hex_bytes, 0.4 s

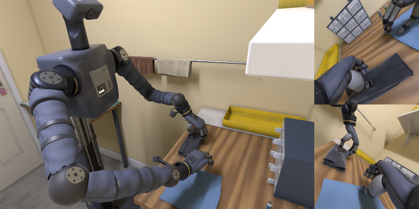R 138 593 599, 43 82 38, 61 -57 54, 29, tips 14 25 124, 21 69 125, 4 69 125, -13 70 122, -27 71 110. L 154 599 793, -2 100 1, -86 -2 50, 26, tips 14 -26 125, 21 -67 125, 4 -67 125, -13 -68 122, -28 -70 110. Base. Camera 768, -4 44 90, 100 8 0

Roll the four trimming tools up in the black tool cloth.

800800800800800800B1C8008008008008008008008008008008008008008008007FB8327FE8008008009B08028408008007C28007FF7C28008007B980080C7C9800800800800
